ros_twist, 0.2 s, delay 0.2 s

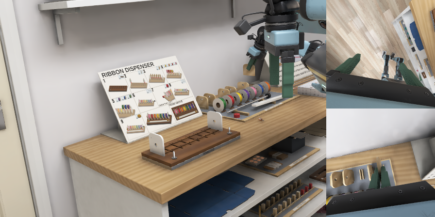R 283 -900 136, 36 -34 -87, -68 -73 0, 5. L 393 284 319, 0 0 -100, 0 -100 0, 110. Base. Camera 581 1113 523, 8 -96 -28, -99 -6 -8

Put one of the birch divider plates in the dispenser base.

right_twist: {linear: {x: 0.055, y: 0.137, z: -0.001}, angular: {x: 0.00, y: 0.00, z: 0.00}}
right_gripper: {position: 0.000}
left_twist: {linear: {x: 0.000, y: 0.000, z: 0.000}, angular: {x: 0.00, y: 0.00, z: 0.00}}
left_gripper: {position: 0.110}
cmd_vel: {linear: {x: 0.000, y: 0.000}, angular: {z: 0.00}}
